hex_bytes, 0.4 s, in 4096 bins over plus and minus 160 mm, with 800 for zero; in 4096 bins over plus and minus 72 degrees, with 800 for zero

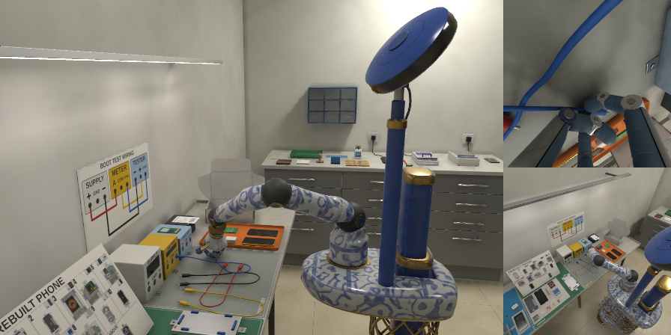R -169 769 1539, -12 89 44, -25 -46 85, 14, tips 0 28 102, 8 0 129, -8 0 129. Base. Camera 771, 0 24 97, 100 2 0

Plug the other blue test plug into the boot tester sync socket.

83597D6D78088FC60CEB9800800800800800800800800800800800800
